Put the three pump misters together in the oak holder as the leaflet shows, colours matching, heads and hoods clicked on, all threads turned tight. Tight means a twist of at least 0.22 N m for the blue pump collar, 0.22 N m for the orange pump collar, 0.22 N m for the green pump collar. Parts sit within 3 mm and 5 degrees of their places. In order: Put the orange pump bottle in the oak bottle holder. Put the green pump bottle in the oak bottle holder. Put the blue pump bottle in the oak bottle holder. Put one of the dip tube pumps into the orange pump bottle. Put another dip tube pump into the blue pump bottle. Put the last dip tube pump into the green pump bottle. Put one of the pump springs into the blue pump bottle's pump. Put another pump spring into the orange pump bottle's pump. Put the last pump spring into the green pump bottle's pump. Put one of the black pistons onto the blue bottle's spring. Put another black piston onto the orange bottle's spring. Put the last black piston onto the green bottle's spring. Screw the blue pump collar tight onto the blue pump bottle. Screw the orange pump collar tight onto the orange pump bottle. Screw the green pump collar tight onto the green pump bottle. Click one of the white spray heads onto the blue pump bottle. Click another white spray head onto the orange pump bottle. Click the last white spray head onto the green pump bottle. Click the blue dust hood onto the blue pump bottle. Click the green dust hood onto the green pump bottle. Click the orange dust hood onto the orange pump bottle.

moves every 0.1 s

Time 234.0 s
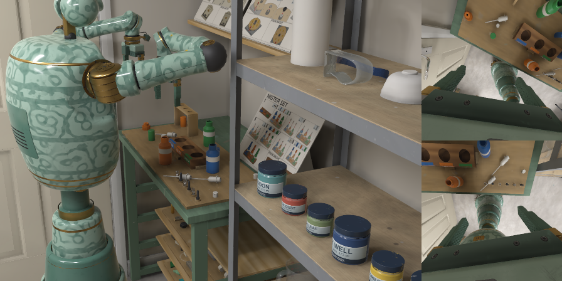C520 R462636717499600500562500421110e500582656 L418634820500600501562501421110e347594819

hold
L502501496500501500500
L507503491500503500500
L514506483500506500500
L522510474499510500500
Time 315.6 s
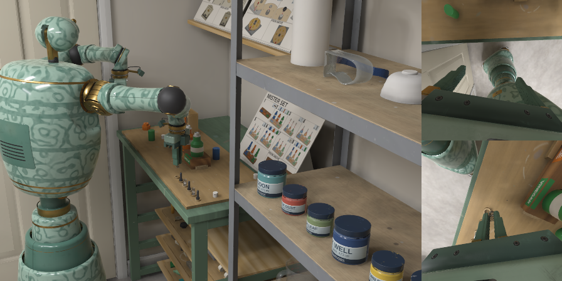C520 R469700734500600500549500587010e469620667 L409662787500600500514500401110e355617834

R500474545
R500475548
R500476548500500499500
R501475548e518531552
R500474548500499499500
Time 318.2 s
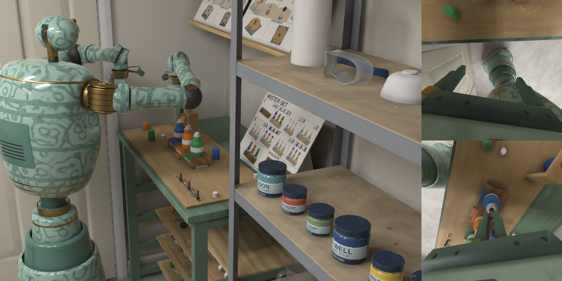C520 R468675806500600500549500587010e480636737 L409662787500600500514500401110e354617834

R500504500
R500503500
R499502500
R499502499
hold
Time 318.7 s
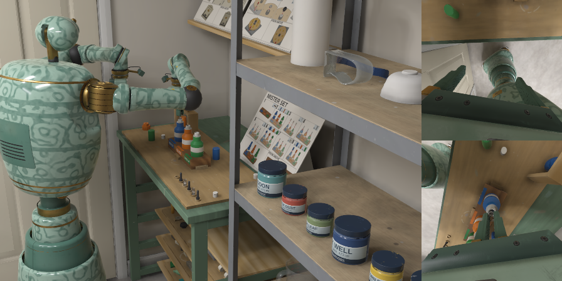C520 R468677806500600500549500587010e480638737 L409662787500600500514500401110e354617834

R500501500
R500503500
R499504500
R499504500
R499504499
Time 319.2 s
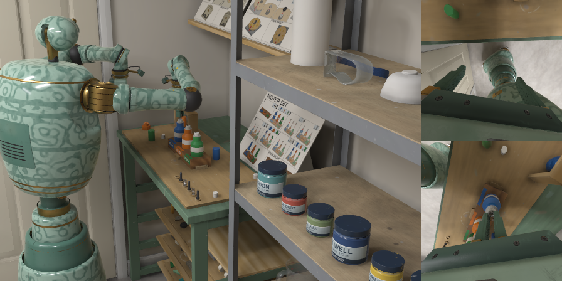C520 R468679806500600500549500587010e480639737 L409662787500600500514500401110e354617834

R500504499
R500503500
R500502500
hold
hold
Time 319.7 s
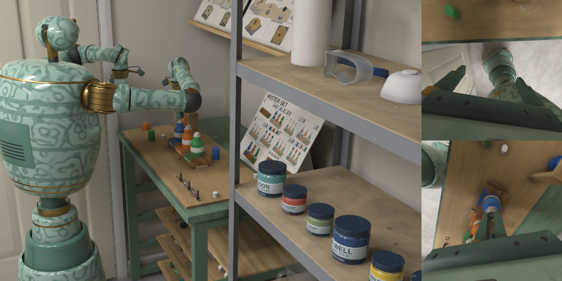C520 R468681806500600500549500587010e480640737 L409662787500600500514500401110e354617834

hold
R499499500500500500511
hold
hold
hold
hold
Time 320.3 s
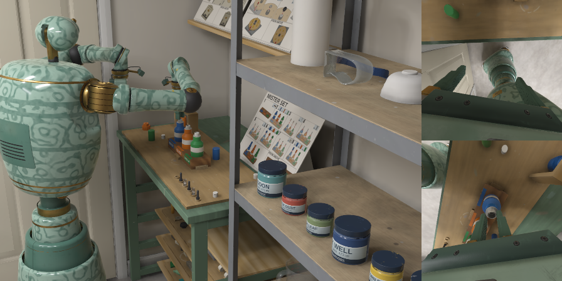C520 R468681806500600500549500587021e480640737 L409662787500600500514500401110e354617834

hold
R500492499
R500483496500500500506
R501476484500499500500
R502475470499498500500
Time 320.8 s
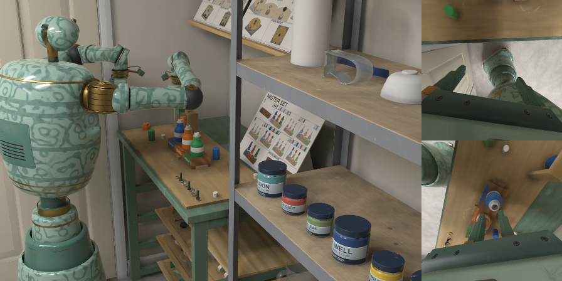C520 R468673801500600500548500588027e481636735 L409662787500600500514500401110e354617834

R504490457499497500500
R504508450500496500500
R504517447500496501500
R504519447499496501500
R504519447499496501500
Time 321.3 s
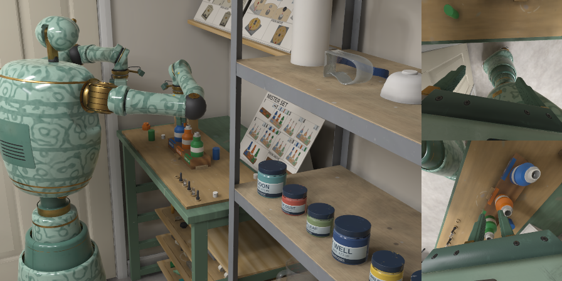C520 R471678774500600500542500591027e484637708 L409662787500600500514500401110e354617834

R504519447499496501500
R504518447500496500500
R504518447500496500500
R504518448500496501500
R504519448500496501500
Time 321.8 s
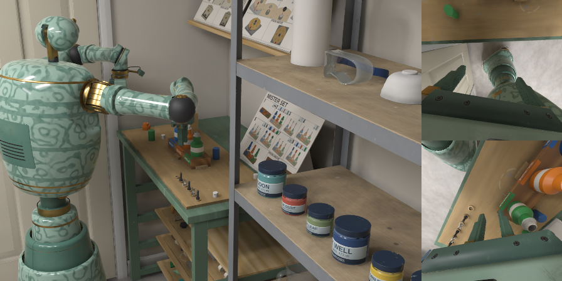C520 R474688745500600500534500594027e475629676 L409662787500600500514500401110e354617834

R504518448500497500500e469474456
R504517449500497500500
R504518450500496500500
R504518451500496500500
R504518458500497500500
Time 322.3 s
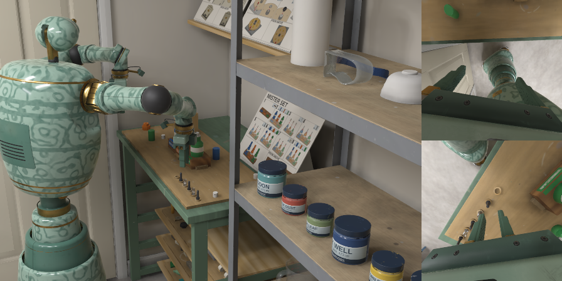C520 R476698717500600500527500596027e457615655 L409662787500600500514500401110e354617834

R503518467500498500500
R502515479
R501511490
R500506497
hold
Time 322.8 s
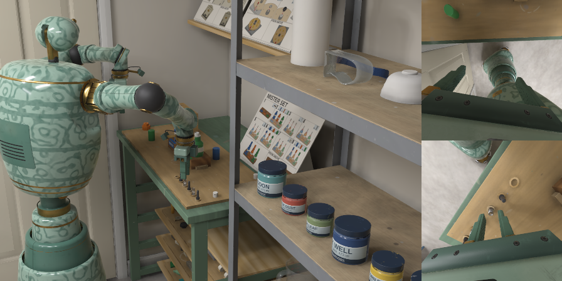C520 R477705709500600500526500597027e453613652 L409662787500600500514500401110e354617834

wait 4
R500499501
hold
hold
hold
R499506499e502505501
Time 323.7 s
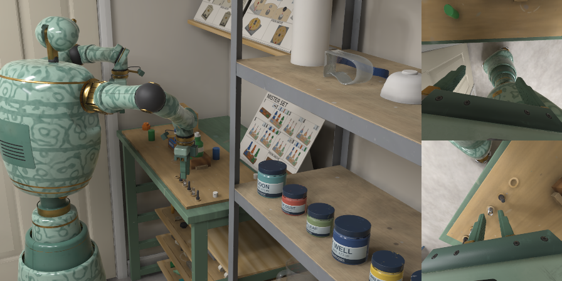C520 R477705709500600500526500597027e453613652 L409662787500600500514500401110e354617834

R499513499500499500500e504507501
R499513499
R499509499
R500504499
R500501499
